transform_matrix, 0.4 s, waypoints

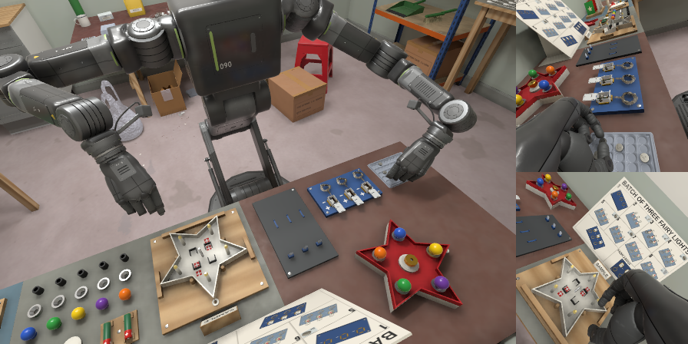R 397 -328 952, 0 0 -100, 94 34 0, 17, tips 15 24 124, 15 69 125, 7 43 74, -10 40 66, -21 39 60. L 456 322 800, -26 -16 -95, -43 90 -3, 1, tips 18 -35 106, 19 -57 108, 7 -44 67, -10 -41 60, -22 -40 54. Base. Camera 817 -205 1420, -65 20 -74, 37 93 -8
right matrix: -0.343 0.939 -0.003 0.397 0.939 0.343 0.001 -0.328 0.002 -0.003 -1.000 0.952; gripper: 0.017; thumb: 0.015 0.024 0.124; index: 0.015 0.069 0.125; middle: 0.007 0.043 0.074; ring: -0.010 0.040 0.066; little: -0.021 0.039 0.060
left matrix: -0.864 -0.430 -0.260 0.456 -0.402 0.902 -0.156 0.322 0.302 -0.030 -0.953 0.800; gripper: 0.001; thumb: 0.018 -0.035 0.106; index: 0.019 -0.057 0.108; middle: 0.007 -0.044 0.067; ring: -0.010 -0.041 0.060; little: -0.022 -0.040 0.054
base: 0.000 0.000 0.000

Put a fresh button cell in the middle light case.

right matrix: -0.343 0.939 -0.004 0.398 0.939 0.343 0.002 -0.328 0.003 -0.003 -1.000 0.952; thumb: 0.015 0.025 0.124
left matrix: -0.631 -0.688 -0.360 0.496 -0.594 0.726 -0.347 0.286 0.500 -0.006 -0.866 0.802; gripper: 0.000; thumb: 0.018 -0.037 0.105; index: 0.019 -0.054 0.106; little: -0.021 -0.040 0.055
